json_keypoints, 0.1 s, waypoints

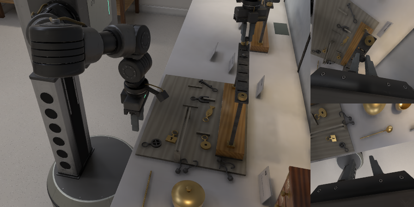R 367 -351 982, 0 0 -100, -1 -100 0, 42. L 681 129 1065, 5 -10 -99, 96 29 2, 17. Base. Camera 578 -1038 1647, -17 75 -64, 97 23 1
{"right": {"points": [366.9, -350.8, 1101.6, 367.3, -319.7, 981.6, 366.5, -381.5, 981.5]}, "left": {"points": [674.4, 141.3, 1184.0, 698.7, 134.4, 1065.2, 663.2, 123.7, 1064.3]}, "base": [0.0, 0.0, 0.000]}

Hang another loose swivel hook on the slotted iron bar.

{"right": {"points": [366.7, -351.2, 1102.4, 367.1, -320.2, 982.5, 366.4, -381.9, 982.4]}, "left": {"points": [674.3, 141.3, 1164.3, 697.6, 134.1, 1045.5, 663.9, 123.9, 1044.7]}, "base": [0.1, 0.0, 0.000]}
